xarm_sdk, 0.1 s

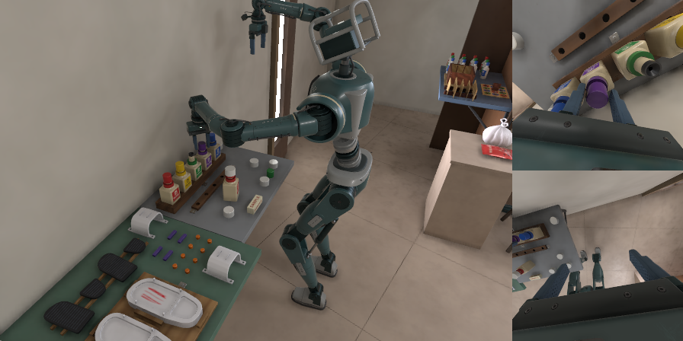R 505 -237 463, 0 0 -100, 0 -100 0, 110. L 565 227 144, -1 0 -100, 69 72 0, 44. Base. Camera -225 1368 985, 34 -74 -58, -91 -42 1
right.set_servo_cartesian([505.2, -237.1, 463.0, -180.0, 0.0, 0.0])
right.set_gripper_position(850)
left.set_servo_cartesian([565.4, 226.8, 144.5, -179.8, -0.2, 136.2])
left.set_gripper_position(342)
base.move(0.0, 0.0, 0.0)

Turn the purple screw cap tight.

right.set_servo_cartesian([505.2, -237.3, 462.8, -180.0, 0.0, 0.0])
left.set_servo_cartesian([565.3, 226.9, 144.3, -179.8, -0.2, 146.6])
left.set_gripper_position(42)
base.move(0.1, 0.0, 0.0)
